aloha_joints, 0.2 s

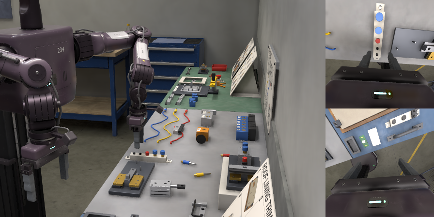R joints -22 121 14 124 -65 18 138, 383 -341 212, 0 0 -100, 0 -100 0, 110. L joints 98 72 -123 133 -69 -15 -19, 304 265 79, 0 0 -100, 24 -97 0, 50. Torso joints 809. Base. Camera 1018 -998 694, -41 86 -31, 90 43 -1
[1.710, 1.249, -2.147, 2.317, -1.200, -0.263, -0.326, 0.45, -0.383, 2.113, 0.253, 2.157, -1.134, 0.314, 2.401, 1.00, 0.809, 0.000, 0.000, 0.000]

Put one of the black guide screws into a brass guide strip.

[1.678, 1.270, -2.165, 2.288, -1.166, -0.291, -0.378, 0.20, -0.387, 2.116, 0.255, 2.154, -1.132, 0.315, 2.401, 1.00, 0.809, 0.000, 0.000, 0.000]
